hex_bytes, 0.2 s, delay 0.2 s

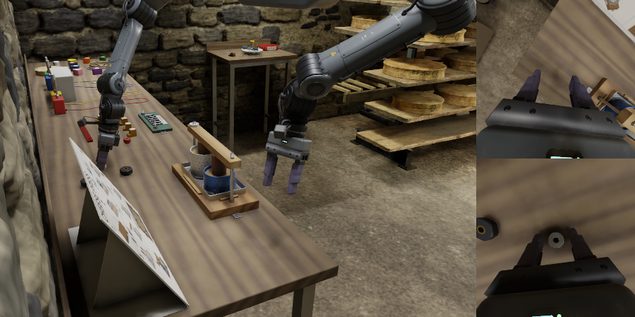R -484 633 1348, -28 95 -9, -29 0 96, 54. L 107 470 887, -19 95 -26, -80 0 61, 57. Base. Camera 653, 1 41 91, 100 -1 0

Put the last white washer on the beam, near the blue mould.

7FD7FD7FA7F87FC81BD9F80080080080080080063C800800800
